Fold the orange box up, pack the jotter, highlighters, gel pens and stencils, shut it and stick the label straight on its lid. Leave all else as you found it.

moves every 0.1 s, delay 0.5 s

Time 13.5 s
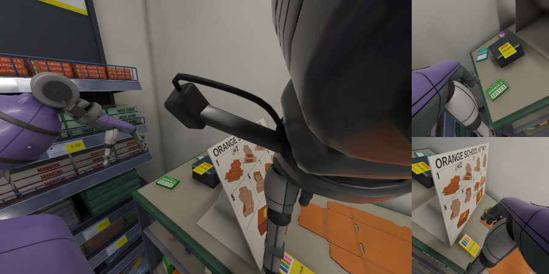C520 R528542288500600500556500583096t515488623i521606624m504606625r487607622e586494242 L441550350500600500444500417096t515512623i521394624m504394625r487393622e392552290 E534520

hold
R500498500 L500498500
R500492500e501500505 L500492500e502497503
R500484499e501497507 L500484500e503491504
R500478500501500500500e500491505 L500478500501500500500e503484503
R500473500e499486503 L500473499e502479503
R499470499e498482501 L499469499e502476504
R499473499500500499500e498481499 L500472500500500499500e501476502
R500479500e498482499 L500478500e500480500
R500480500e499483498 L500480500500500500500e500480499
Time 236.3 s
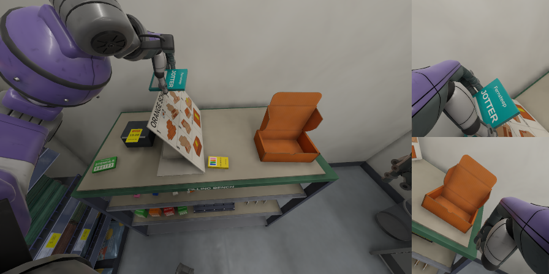C546 R612577291500598521500479598000t521544580i517548625m506543575r490540566e614507188 L477540350504593538492538408069t515501624i521417625m504417625r488420621e408546309 E520546

B512459526
B513460525
B513460525
B512460525
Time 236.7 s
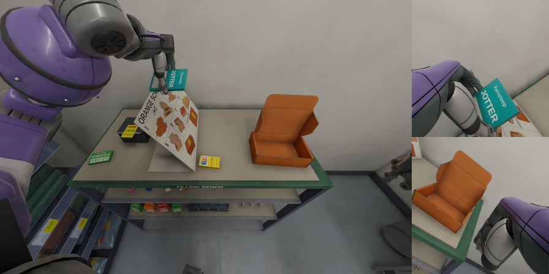C546 R612577291500598521500479598000t521544580i517548625m506543575r490540566e617507189 L477540350504593538492538408069t515501624i521417625m504417625r487420622e410546308 E520546

B511462524
B511463523
B510465522
B510466521
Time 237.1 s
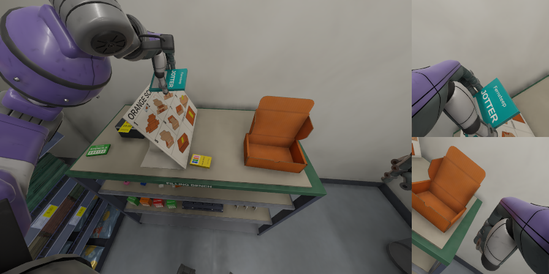C546 R612577291500598521500479598000t521544580i517548625m506543575r490540566e617507189 L477540350504593538492538408069t515501624i521417625m504417625r487421622e410546308 E520546

B509468520
B509470519
B508473517
B507476515
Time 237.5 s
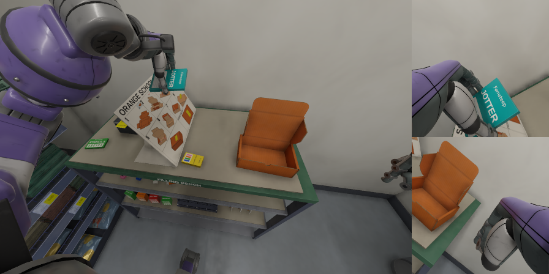C546 R612577291500598521500479598000t521544580i517548625m506543575r490540566e615507188 L477540350504593538492538408069t515501624i521417625m504417625r487421622e408546309 E520546

B506478514
B506479513
B505482511
Lt500478500i500512499m501507499r500502499 B504485509
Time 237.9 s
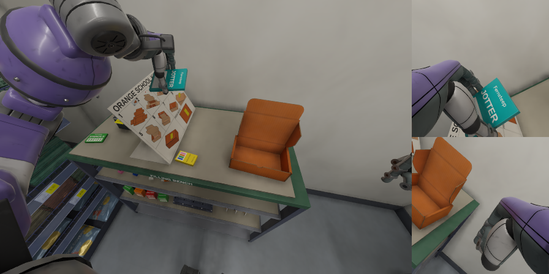C546 R612577291500598521500479598000t521544580i517548625m506543575r490540566e617507189 L477540350503593538492538408069t515501624i521417625m504417625r487421622e409546308 E520546

B503489507
B503492506
B502494504
hold
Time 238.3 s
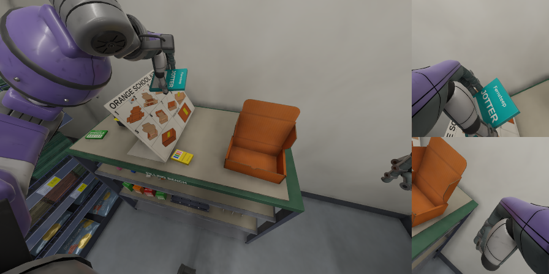C546 R612577291500598521500479598000t521544580i517548625m506543575r490540566e616507189 L477540350504593538492538408069t515501624i521417625m504417625r487421622e409546309 E520546

hold
hold
hold
hold
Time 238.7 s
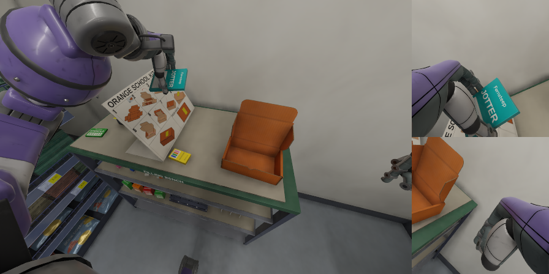C546 R612577291500598521500479598000t521544580i517548625m506543575r490540566e617507189 L477540350504593538492538408069t515501624i521417625m505417625r487422621e410546308 E520546

hold
L523507487495503501500e514491512
L546515473491507502500e529482523
L558518467489508503500e538475528
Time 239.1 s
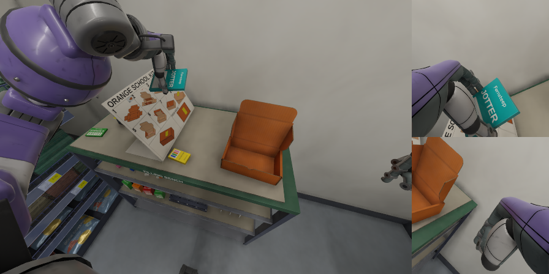C546 R612577291500598521500479598000t521544580i517548625m506543575r490540566e617507189 L477540350504593538492538408069t515501624i521417625m505417625r487422621e410546308 E520546

L558519467488508503500e541473525
L557519467488509503500e544470522
L555518468488509502500e543469517
L555522467488508502500e545469513
